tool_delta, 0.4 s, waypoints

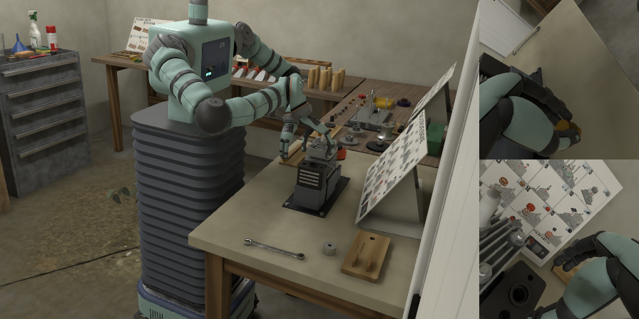R 246 500 1200, 0 100 -2, 88 -1 -47, 60, tips 13 2 104, 18 72 105, 3 77 105. L 180 621 1443, 0 100 0, 20 0 98, 12, tips 13 -25 104, 18 -48 104, 3 -52 106. Base. Camera 694, 1 41 91, 100 -3 0

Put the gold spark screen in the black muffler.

R432543519501500527476t500512499i500491500m500492500 L471438434500500472488t500495499i500501500m500504498 B500500500
